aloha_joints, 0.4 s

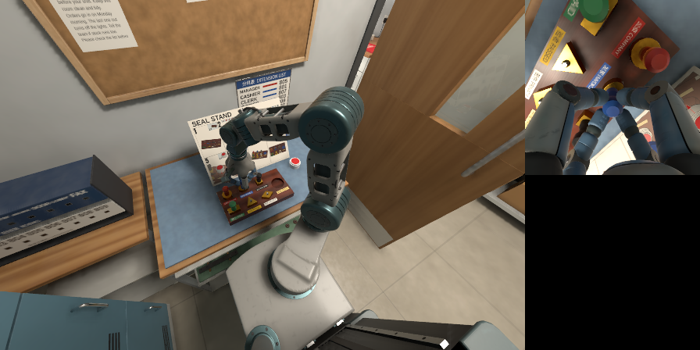R joints 58 -88 7 119 1 54 35, 429 17 98, 2 0 -100, 99 -10 2, 20, tips 0 -20 156, 20 0 157, 0 19 156, -19 0 157. Torso joints 529. Base. Head -26 52. Camera 7 130 694, 55 -27 -79, -44 -90 0
[1.017, -1.541, 0.118, 2.075, 0.016, 0.935, 0.612, 0.12, 0.000, -0.020, 0.156, 0.020, 0.000, 0.157, 0.000, 0.019, 0.156, -0.019, 0.000, 0.157, 0.529, 0.000, 0.000, 0.000, -0.453, 0.911]

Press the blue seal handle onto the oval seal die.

[1.015, -1.535, 0.147, 2.090, 0.013, 0.893, 0.611, 0.03, 0.000, -0.007, 0.150, 0.000, 0.000, 0.147, 0.000, 0.001, 0.146, 0.002, 0.000, 0.146, 0.528, 0.000, 0.000, 0.000, -0.453, 0.911]
